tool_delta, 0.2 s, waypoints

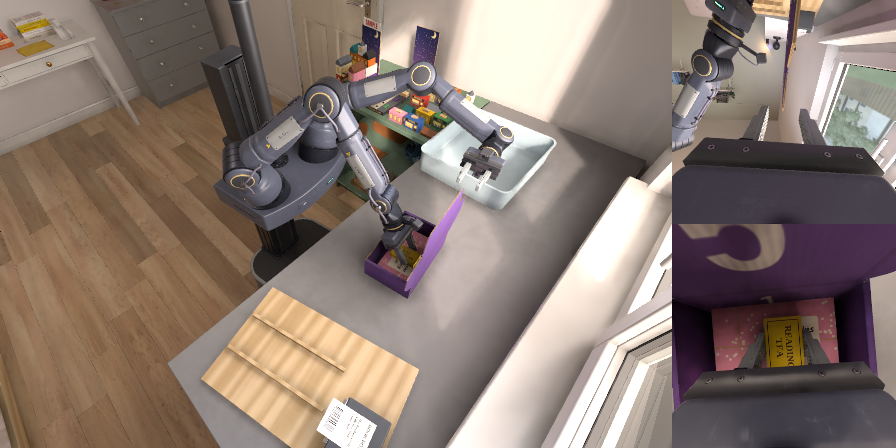R 187 892 583, 37 89 -28, -60 0 -80, 51. L 342 665 672, -60 0 -80, 80 3 -60, 44. Base. Camera 953, -4 78 63, 100 5 0

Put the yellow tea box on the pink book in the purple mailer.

R498500505500500500523 L500500501500500500500 B500500500
